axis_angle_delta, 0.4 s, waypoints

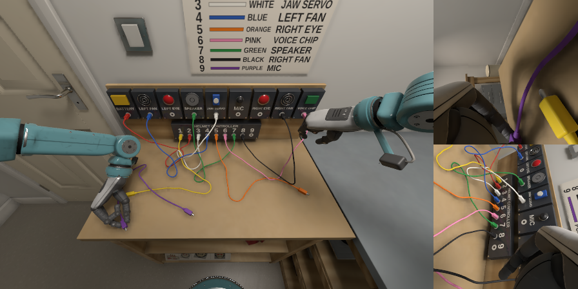R 490 -272 196, 35 -24 -90, 57 82 0, 11, tips 15 28 124, 16 65 125, 6 43 74. L 325 278 15, -53 -42 -73, 62 -78 0, 0, tips 15 -36 124, 16 -57 124, 6 -36 70. Base. Head 0 46. Camera 178 0 493, 70 0 -72, 0 -100 0

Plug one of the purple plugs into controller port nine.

right position: 0.0 0.0 0.0; gripper: 1.1; thumb: 0.0 0.0 0.0; index: -0.1 0.0 0.0; middle: 0.0 -0.1 0.0
left position: 1.0 -2.5 7.7; rotation: -0.05 0.05 -1.00 16.7; thumb: 0.2 -1.8 -0.7; index: 0.3 1.8 -0.8; middle: 0.0 -0.1 -0.1
head: 0.1 0.0
